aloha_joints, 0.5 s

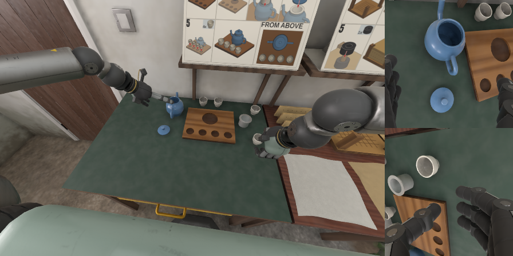R joints 118 53 -116 143 -74 -17 -3, 449 -226 921, 42 0 -91, -91 -1 -42, 20, tips 0 -20 145, 23 18 147, 0 18 146, -23 18 147. L joints 112 60 -117 107 -44 4 -143, 625 241 941, 45 -38 -81, -28 -92 28, 126, tips 0 76 145, 23 -74 147, 0 -74 147, -23 -74 147. Torso joints 663. Base. Camera 130 10 1384, 62 8 -78, 13 -99 0
[1.960, 1.055, -2.045, 1.871, -0.761, 0.068, -2.502, 1.00, 0.000, 0.076, 0.145, 0.023, -0.074, 0.147, 0.000, -0.074, 0.147, -0.023, -0.074, 0.147, 2.066, 0.919, -2.018, 2.489, -1.295, -0.293, -0.057, 0.16, 0.000, -0.020, 0.145, 0.023, 0.018, 0.147, 0.000, 0.018, 0.146, -0.023, 0.018, 0.147, 0.663, 0.000, 0.000, 0.000]

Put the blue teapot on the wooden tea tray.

[1.929, 0.965, -2.068, 1.712, -0.721, 0.194, -2.765, 1.00, 0.000, 0.076, 0.146, 0.023, -0.074, 0.147, 0.000, -0.074, 0.147, -0.023, -0.074, 0.147, 2.066, 0.919, -2.018, 2.490, -1.295, -0.293, -0.057, 0.16, 0.000, -0.020, 0.145, 0.023, 0.017, 0.147, 0.000, 0.018, 0.147, -0.023, 0.018, 0.147, 0.663, 0.000, 0.000, 0.000]
